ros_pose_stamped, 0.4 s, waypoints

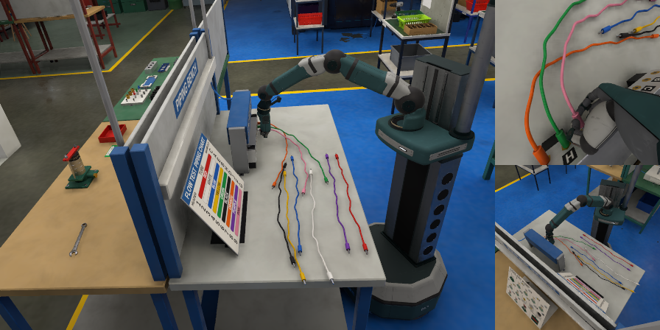R 519 -493 55, 2 -69 -73, 18 72 -67, 2, tips 18 34 106, 19 58 107, 6 45 62. Base. Camera 1118 1064 964, -25 -79 -55, -93 36 -9
pose: {position: {x: 0.5188, y: -0.4933, z: 0.0552}, orientation: {x: 0.080, y: 0.925, z: -0.368, w: 0.042}}
gripper: {position: 0.0023}
thumb: {thumb_x: 0.0176, thumb_y: 0.0343, thumb_z: 0.1058}
index: {index_x: 0.0187, index_y: 0.0579, index_z: 0.1069}
middle: {middle_x: 0.0064, middle_y: 0.0454, middle_z: 0.0624}
base: {forward: 0.0000, left: 0.0000, turn_left: 0.000}

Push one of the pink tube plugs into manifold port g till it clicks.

pose: {position: {x: 0.5245, y: -0.4958, z: 0.0553}, orientation: {x: 0.078, y: 0.926, z: -0.368, w: 0.043}}
gripper: {position: 0.0000}
thumb: {thumb_x: 0.0191, thumb_y: 0.0463, thumb_z: 0.1002}
index: {index_x: 0.0211, index_y: 0.0459, index_z: 0.0993}
middle: {middle_x: 0.0064, middle_y: 0.0454, middle_z: 0.0617}
base: {forward: 0.0001, left: 0.0000, turn_left: 0.000}
